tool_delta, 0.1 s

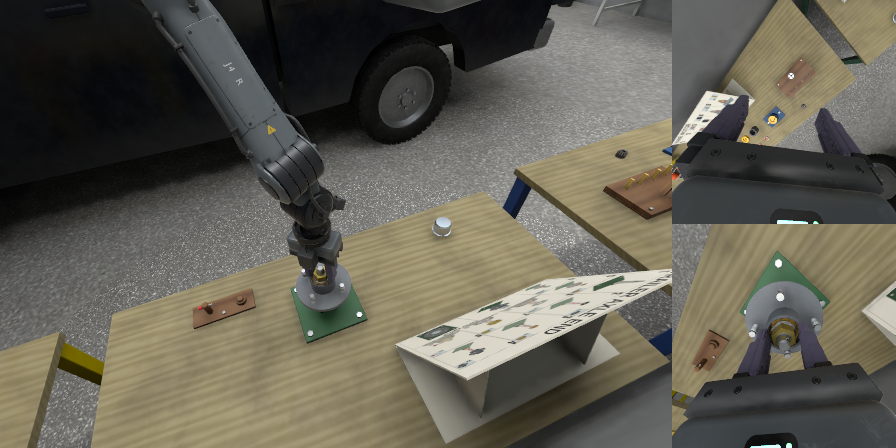R -74 547 362, 0 100 0, 93 0 -36, 41. L 849 61 633, 3 98 -20, -79 14 59, 94. Base. Camera 696, -6 74 67, 100 8 0

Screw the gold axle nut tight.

R499500500500500478500 B500500500
